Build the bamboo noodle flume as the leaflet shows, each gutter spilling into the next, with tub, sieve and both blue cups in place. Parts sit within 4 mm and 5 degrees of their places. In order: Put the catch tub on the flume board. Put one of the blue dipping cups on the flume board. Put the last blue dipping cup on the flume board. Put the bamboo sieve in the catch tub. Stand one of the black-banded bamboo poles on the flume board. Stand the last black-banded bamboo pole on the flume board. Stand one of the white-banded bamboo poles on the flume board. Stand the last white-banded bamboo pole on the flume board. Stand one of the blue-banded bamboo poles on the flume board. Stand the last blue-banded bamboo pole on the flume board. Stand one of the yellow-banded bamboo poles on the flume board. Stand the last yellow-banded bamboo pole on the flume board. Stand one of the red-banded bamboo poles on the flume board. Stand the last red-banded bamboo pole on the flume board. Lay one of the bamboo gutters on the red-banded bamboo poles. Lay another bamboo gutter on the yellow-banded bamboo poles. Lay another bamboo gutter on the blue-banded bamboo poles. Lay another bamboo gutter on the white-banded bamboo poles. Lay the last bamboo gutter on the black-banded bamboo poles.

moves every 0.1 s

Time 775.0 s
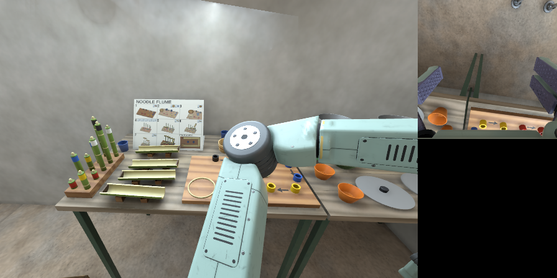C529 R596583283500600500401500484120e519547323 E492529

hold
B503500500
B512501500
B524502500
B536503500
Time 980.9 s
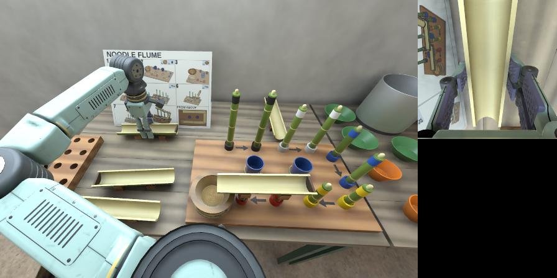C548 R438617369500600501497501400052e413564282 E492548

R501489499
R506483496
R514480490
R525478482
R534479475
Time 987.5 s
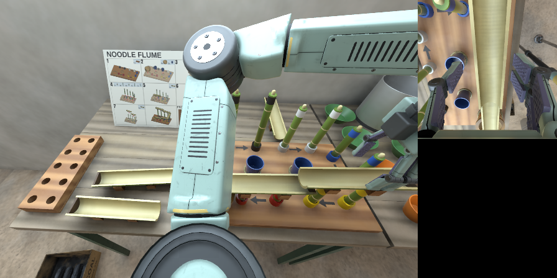C548 R584575301500600501493501400072e500534327 E492548

R495472532500514501504
R492473535500516500500
R491476533500517500500
R492482525501515500500
R496489514501512501500
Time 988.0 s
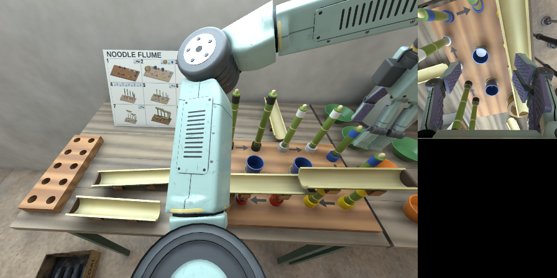C548 R581562316500600500467500406076e498535328 E492548

R498495506501508500500
R500499501500505500500
hold
hold
R500500500
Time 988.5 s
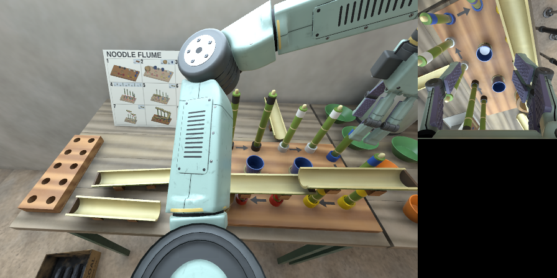C548 R580561318500600500459500409076e498536328 E492548

hold
B501500500
B509498500
B524495500
B538493500
B544492500
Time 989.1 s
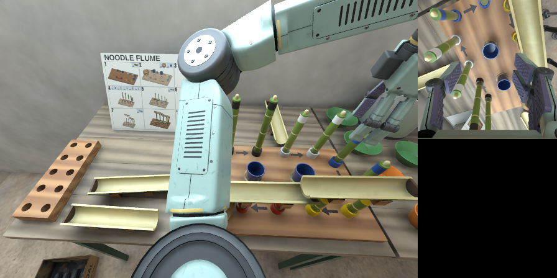C548 R580560318500600501459501409076e498535328 E492548

B538493500
B522496500
hold
hold
hold
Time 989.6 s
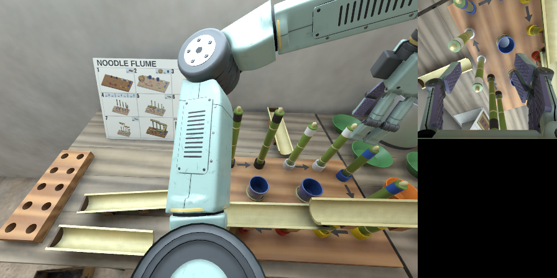C548 R580560318500600500459500409076e498536328 E492548

hold
hold
hold
E497502
E480513
E454530
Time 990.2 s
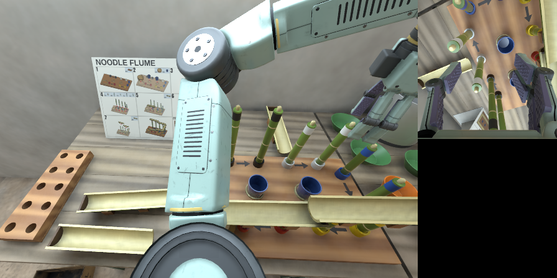C548 R579560319500600500460500408076e497535328 E491549

E432545
E430547
E450534
hold
hold
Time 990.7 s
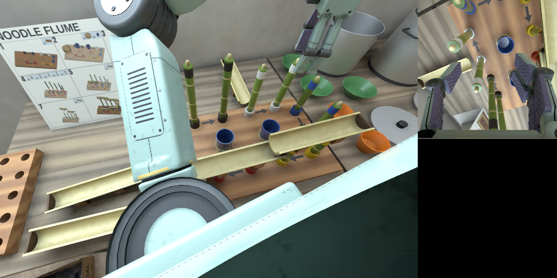C559 R550557341500600500488500401076e469532326 E475560

hold
hold
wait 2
R498500503500502500500
R496500508500504500500
R492501515500507500500
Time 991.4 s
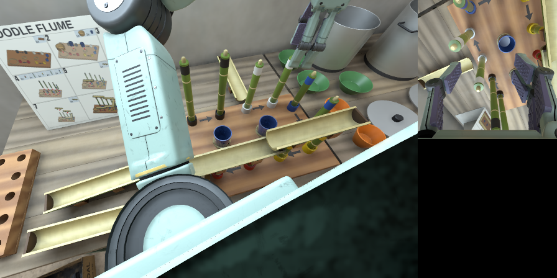C560 R548557343500600500486500401076e468532326 E474560

R489501522500510500500
R485502530500514500500e495506502
R483503536500517500500e493500498
R481504539500518500500e495501499
R481506539500519500500
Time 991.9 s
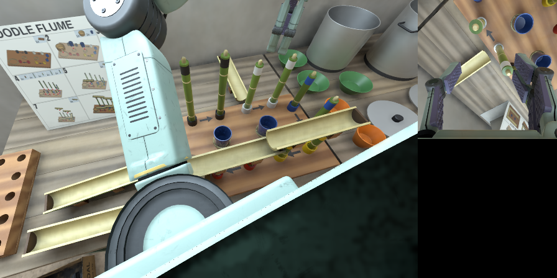C560 R540558359500600500462500407076e465534327 E474560

R481512539501519500500e496510503
R481517535501519500500e493504500
R481523532501519500500e491507500
R481528530501519500500e491514503
R483534527500520500500e490519504
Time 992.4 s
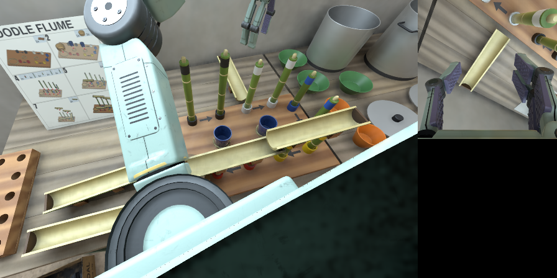C560 R530567377500600500433500426076e462540328 E474560

R484535524500519500500e489510500
R485537520501519500500e488512500
R486539518501519500500e490517502
R489539516500519500500
R489539516500518500500
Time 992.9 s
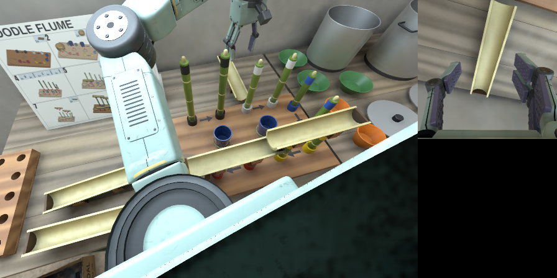C560 R523587387500600500412500453076e457548329 E474560

R491533513500516500500
R492529510500513500500
R495519506501509500500
R497511503501505500500
R499505501
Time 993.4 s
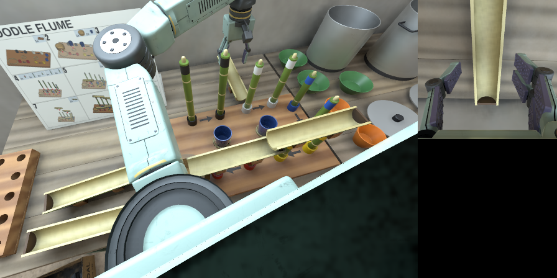C560 R519599391500600500404500472076e455555330 E474560

R500502501500501500500
hold
hold
hold
hold
R500504500
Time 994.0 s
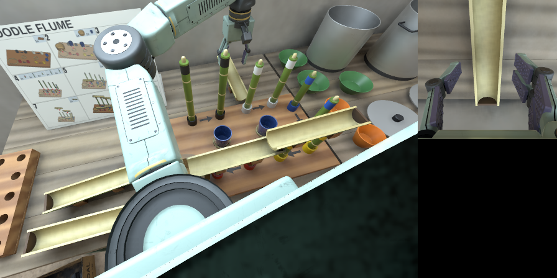C560 R519600392500600500404500472076e455555330 E474560

R500508500
R500515501
R500519501
R500520501
R500519500
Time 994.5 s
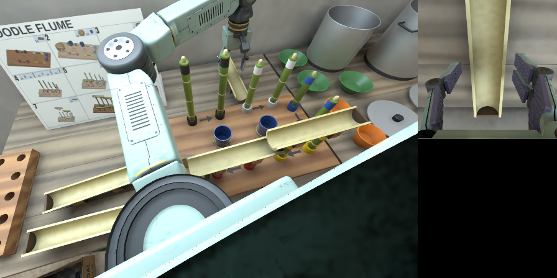C560 R519608392500600500404500472076e454559331 E474560

R500515500
R499511500
R500508500
R500505500
R500502500
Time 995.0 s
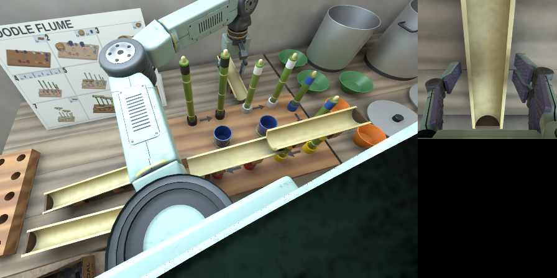C560 R519613392500600500404500472076e454562331 E474560

hold
R500500500500500500460
R500500500500500500460
R500500500500500500460
R500500500500500500460
R500500500500500500460
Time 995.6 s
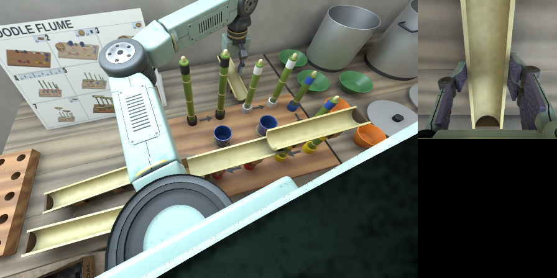C560 R519613392500600500404500472053e453562331 E474560

R500500500500500500460
R500500500500500500490
R500500500500500500490
R500500500500500500490
hold
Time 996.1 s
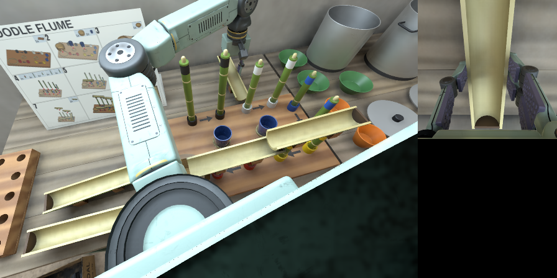C560 R519613392500600500404500472052e453562331 E474560

hold
hold
R500495500
R500488500
R500476500
R501465500
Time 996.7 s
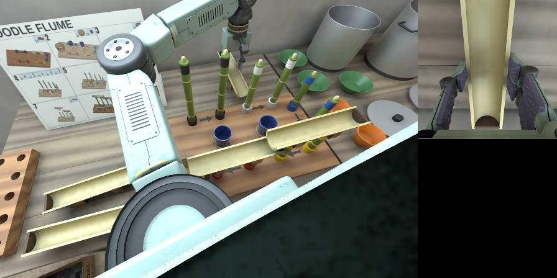C560 R519606392500600500404500472052e454559330 E474560

R503454500
R505448500
R508443500
R512442499
R518444497
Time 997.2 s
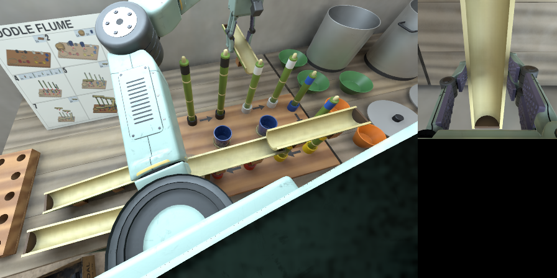C560 R522582392500600500404500472052e461546330 E474560

R523447494
R529453489
R533458484
R538463478
R541470474
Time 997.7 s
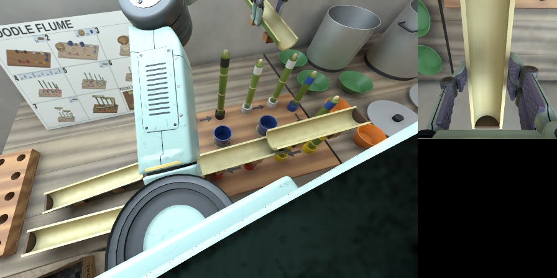C560 R538558385500600500404500472052e477533329 E474560

R544478472
R547484470
R547495471
R544506472
R535516476
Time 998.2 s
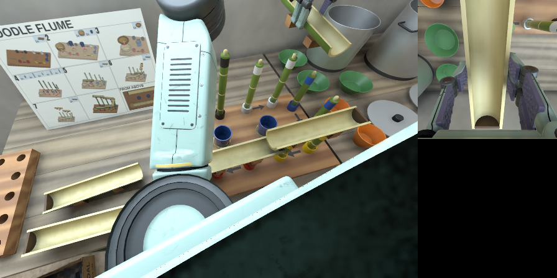C560 R561552371500600500404500472052e491529328 E474560

R526520480
R516518487
R508512493
R504506496
hold
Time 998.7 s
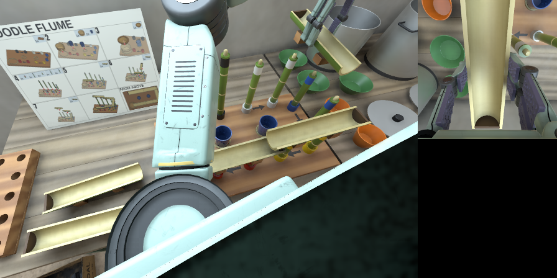C560 R570560364500600500404500472052e493532330 E474560

hold
hold
B495501500
B483503500
B468506500
B455508500
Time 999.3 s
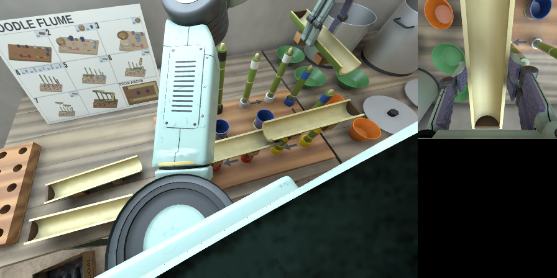C560 R569560364500600500404500472052e492532332 E474560

B450509500
B455508500
B468506500
B485502500
hold
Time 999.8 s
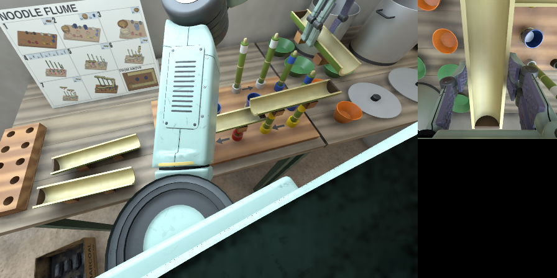C560 R570560365500600501404500473052e493532330 E474560

hold
hold
hold
hold
hold
E501498
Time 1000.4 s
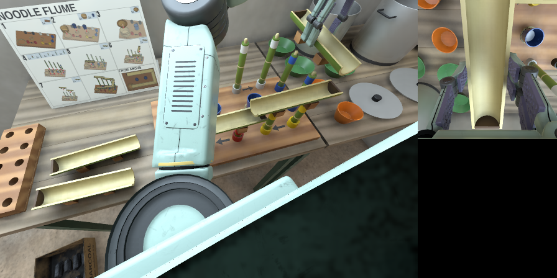C560 R569560364500600500404500472052e493532330 E474560

E507489
E515477
E518472
hold
hold
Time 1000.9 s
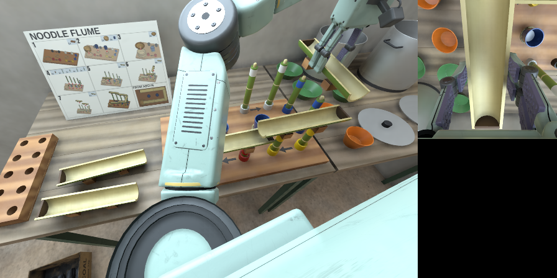C554 R578562358500600500402500479052e499534328 E478554

hold
hold
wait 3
R500504500
R500510500
R500515501
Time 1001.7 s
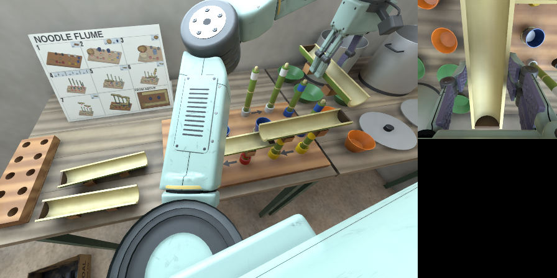C554 R578564358500600500402500479052e499535329 E478554

R499517501
R499515500
R500512500
R500510500
R500509500
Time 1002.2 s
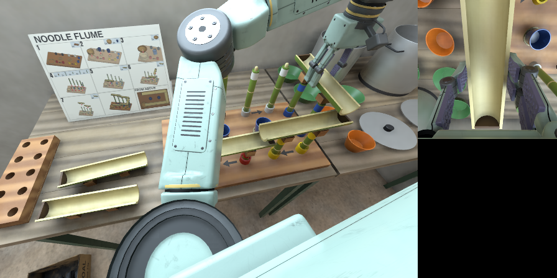C554 R578571358500600500402500479052e497539330 E478554

R500507500
R500504500
R500502500
hold
hold
R500501500500500500520
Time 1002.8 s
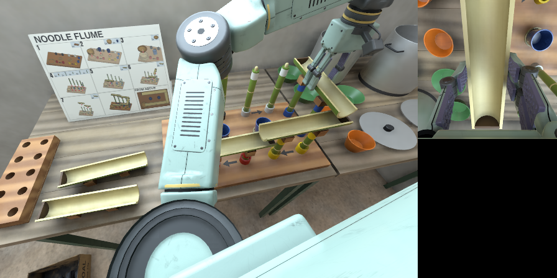C554 R578573358500600500402500479052e496539331 E478554

hold
hold
hold
hold
hold
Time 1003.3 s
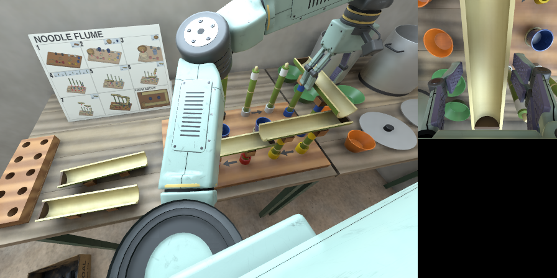C554 R578573358500600500402500479072e496540331 E478554

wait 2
R500494500
R500488500
R500480500
R498475499500499500500
R491475495500498500500
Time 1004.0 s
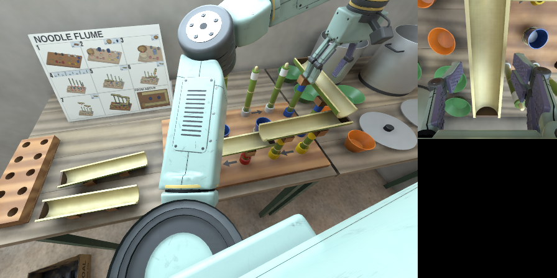C554 R578568358500600500402500479072e498536329 E478554

R482481491500495500500
R468489485500492500500
R457495481500489500504
R450500477500487500500
R448504475499486500500
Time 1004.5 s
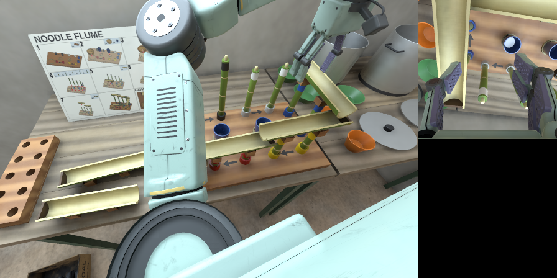C554 R561561350501600501407501464076e480532327 E478554

R447508474499485501500
R447511475499485501500
R448513476499486501500
R448514476499486500500
R449514476499486500500
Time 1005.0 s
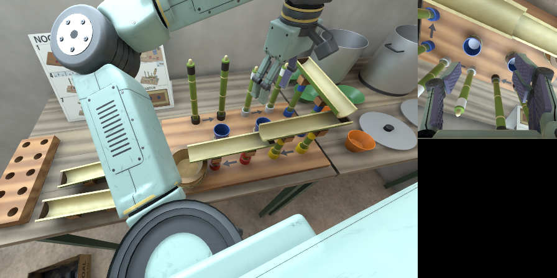C554 R534566336501600501419501441076e451534317 E478554

R448515475499486500500
R447516475499485501500
R449516476498485501500
R449516476498485500500
R447516475499486500500e455510447
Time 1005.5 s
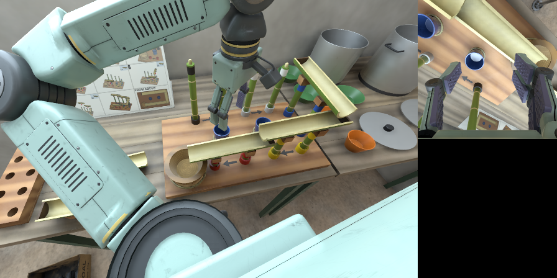C554 R508574324501600501437501422076e425542300 E478554

R448515476500486501500e459503437
R448514476499486501500e464506435
R448513476499486500500e469507429
R447513476499486500500e476503420
R448513476499486500500e484504419
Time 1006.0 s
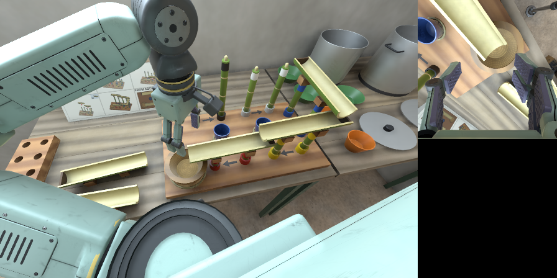C554 R481581311501600501458501409076e408545263 E478554

R448512476499487501500e491506420
R447512476500487501500e499507421
R448512476500486501500e508503421
R448513476500485500500e517499423
R447513476499486500500e521500431
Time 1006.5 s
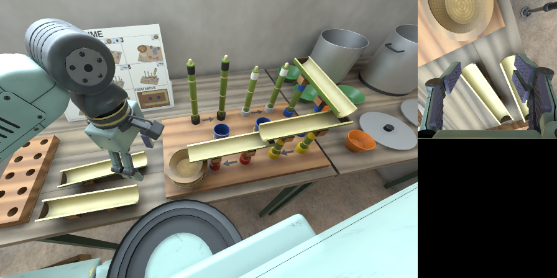C554 R454588298501600501481501402076e409548222 E478554

R448513477499486501500e519507443
R448514477500486501500e524503448
R448515477500485501500e523504456
R449515477500485501500e519510465
R457517481500486501500e513513476
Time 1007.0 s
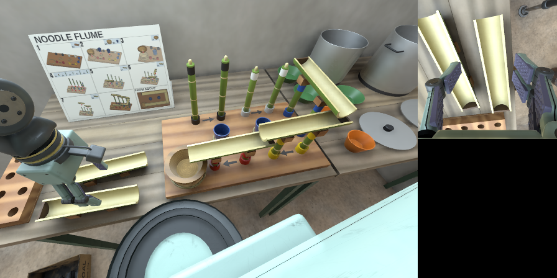C554 R428595286501600500507500400076e420552197 E478554

R465518485500488501500e509513483
R478514491499491501500
R487511496499494501500
R495506499
hold
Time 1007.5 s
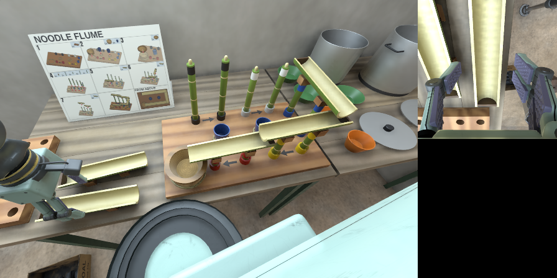C554 R417602281500600500521500402076e423556192 E478554

hold
hold
hold
R500503500
R499508500
R499515500
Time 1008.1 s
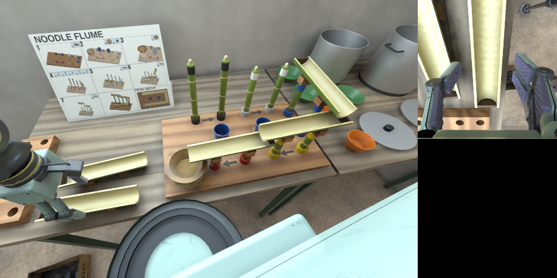C554 R417603281500600500521500402076e423557192 E478554

R499519500
R499520500
R499517500
R500514500
R500511500
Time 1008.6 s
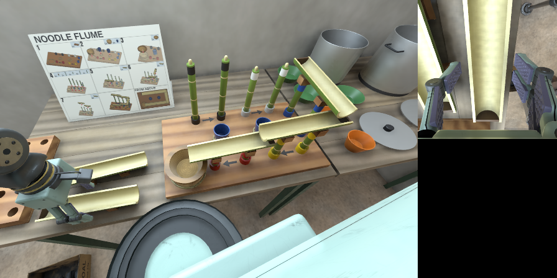C554 R417613281500600500521500402076e422561191 E478554

R500508500
R500505500
R500502500
hold
hold
R500500500501500500460
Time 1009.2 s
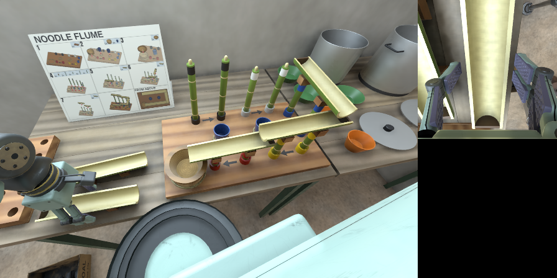C554 R417615281500600500521500402076e422562191 E478554

R500500500501500500460
R500500500500500500460
R500500500500500500460
R500500500500500500460
R500500500500500500460
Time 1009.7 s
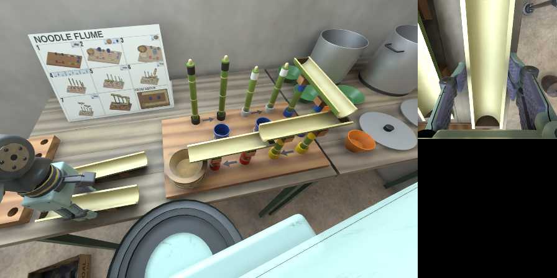C554 R417615281500600500521501402053e422563191 E478554

R500500500500500500490
R500500500500500500490
R500500500500500500490
hold
hold
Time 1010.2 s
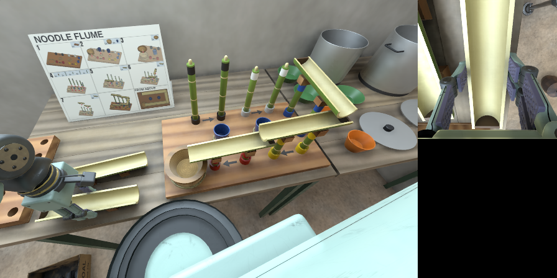C554 R417615281500600500521500402052e422563191 E478554

hold
R500495500
R501489501
R506482504
R514478508
R524472514
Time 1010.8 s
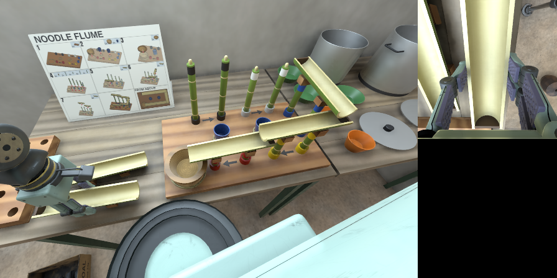C554 R419609283500600500521501402052e422559193 E478554

R532468519
R537466523
R541466525
R543467526e493465535
R544468526e495466539
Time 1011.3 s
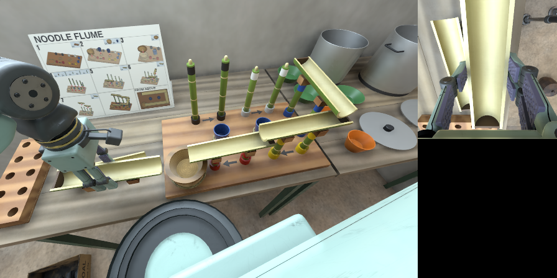C554 R438592294499600500521500402052e417543207 E478554

R544469526e489479546
R544470527e485490555
R544473527e487491559
R547474527e492490564
R547478527e500485562
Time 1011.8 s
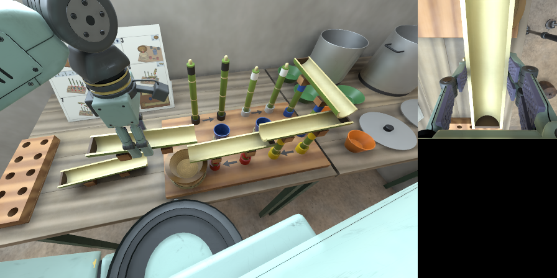C554 R459578306499600500521500402052e412535235 E478554

R549480529e505486566
R548483529e509489567
R548484530e511498573
R549485531e518499573
R549485531e524500569
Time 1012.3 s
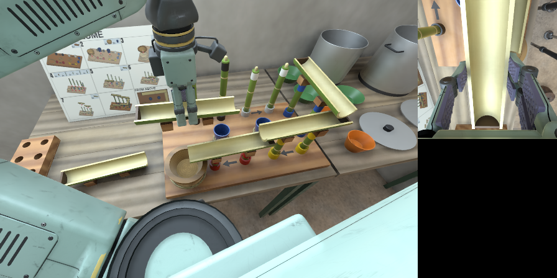C554 R484568322500600500521500402052e417530271 E478554

R547484531e531494560
R547483532e535497557
R546483533e539493549
R546483534e542496546
R546482534e545497544
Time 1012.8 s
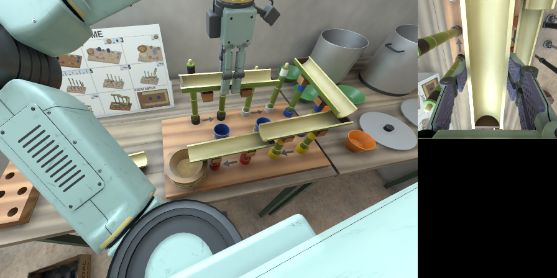C554 R510559340500600499521499402052e435527300 E478554

R546484534e547496538
R545485535e549491529
R545487537
R543491538
R541495538
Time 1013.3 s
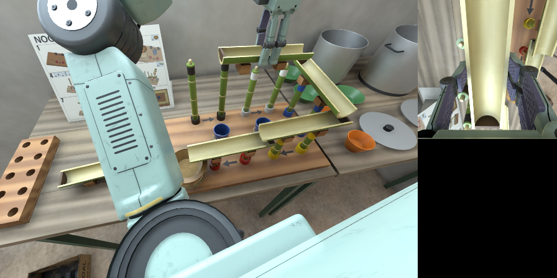C554 R531552357500600499521499402052e462524317 E478554

R535503536
R526510531
R514513522
R506511514
R501506506
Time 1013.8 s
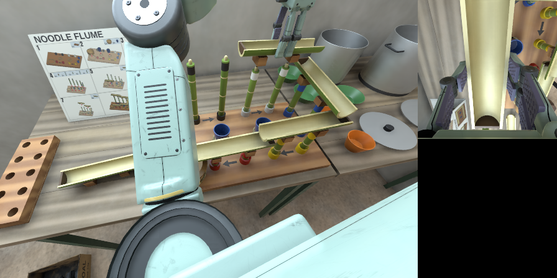C554 R546555371500600500521500402052e477527323 E478554

R499502502
hold
hold
R500503500
R500507500
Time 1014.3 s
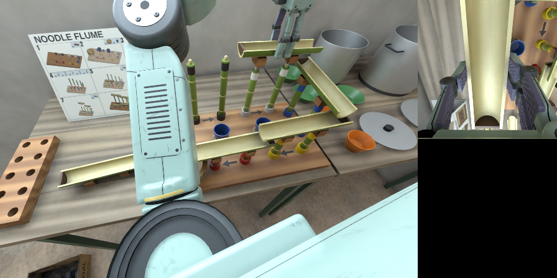C554 R546556372500600500521500402052e477528323 E478554

R499509501
R499510501
R500509500
R500508500
R500505500
